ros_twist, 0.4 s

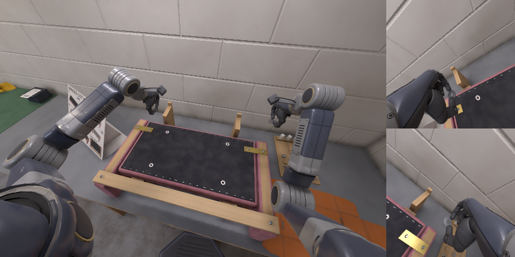R 586 -255 304, 0 0 -100, 100 0 0, 8, tips 17 30 106, 18 62 108, 6 45 65, -10 42 58, -22 41 52. L 582 262 303, 0 0 -100, -100 0 0, 8, tips 17 -30 107, 18 -62 108, 6 -44 65, -10 -43 58, -22 -41 53. Base. Camera 112 12 740, 66 10 -75, 16 -99 0

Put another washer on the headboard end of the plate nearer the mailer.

right_twist: {linear: {x: 0.000, y: 0.002, z: 0.001}, angular: {x: 0.00, y: 0.00, z: 0.00}}
right_gripper: {position: 0.000}
right_thumb: {thumb_x: 0.000, thumb_y: 0.000, thumb_z: 0.000}
right_index: {index_x: 0.000, index_y: 0.000, index_z: 0.000}
right_middle: {middle_x: 0.000, middle_y: 0.000, middle_z: 0.000}
right_ring: {ring_x: 0.000, ring_y: 0.000, ring_z: 0.000}
right_little: {little_x: 0.000, little_y: 0.000, little_z: 0.000}
left_twist: {linear: {x: 0.001, y: 0.003, z: -0.001}, angular: {x: 0.00, y: 0.00, z: 0.00}}
left_gripper: {position: 0.000}
left_thumb: {thumb_x: 0.000, thumb_y: 0.000, thumb_z: 0.000}
left_index: {index_x: 0.000, index_y: 0.000, index_z: 0.000}
left_middle: {middle_x: 0.000, middle_y: 0.000, middle_z: 0.000}
left_ring: {ring_x: 0.000, ring_y: 0.000, ring_z: 0.000}
left_little: {little_x: 0.000, little_y: 0.000, little_z: 0.000}
cmd_vel: {linear: {x: -0.042, y: 0.230}, angular: {z: -0.188}}
